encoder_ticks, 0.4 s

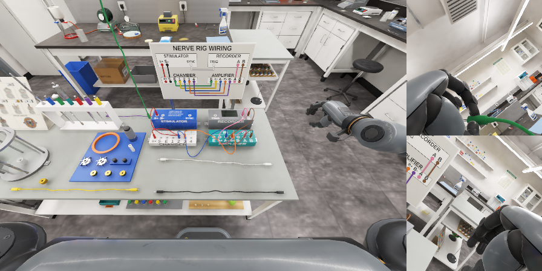R joints 62 121 -97 116 -64 -11 167, 522 -430 268, 48 0 -88, 88 0 48, 27, tips 17 25 123, 25 69 125, 6 69 125, -13 40 66. L joints 51 87 -6 111 70 -49 32, 607 293 711, 75 -21 -63, -61 18 -77, 0, tips 16 -34 107, 25 -54 109, 6 -45 64, -14 -42 56. Torso joints 715. Base. Head 0 52. Camera 125 0 663, 62 0 -79, 0 -100 0
2757,3429,949,3370,1319,1917,3943,27,17,25,123,25,69,125,6,69,125,-13,40,66,2632,3034,1982,3314,2844,1494,2417,0,16,-34,107,25,-54,109,6,-45,64,-14,-42,56,715,0,0,2048,2048,2639

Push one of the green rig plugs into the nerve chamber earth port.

2756,3429,949,3370,1320,1916,3942,28,16,25,123,25,69,124,6,70,125,-13,41,66,2636,3043,2027,3436,2922,1448,2464,1,19,-44,103,24,-44,102,6,-45,64,-13,-42,57,716,0,0,2048,2048,2639
